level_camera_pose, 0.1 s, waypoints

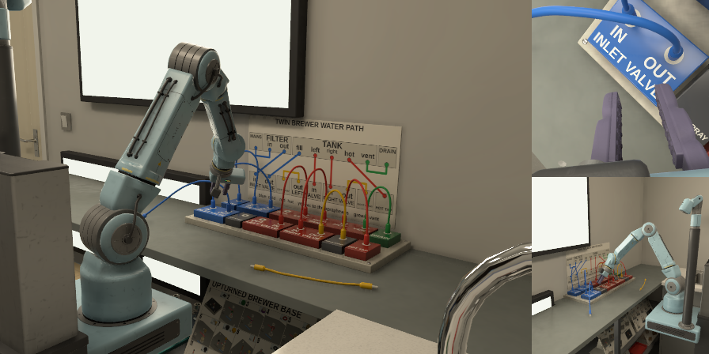R -152 345 1516, -25 81 53, 96 13 26, 27. Base. Camera 474, 0 19 98, 100 -2 0
R462586629475581553596513526027 B500500500

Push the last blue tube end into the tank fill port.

R456582626474582550596521516027
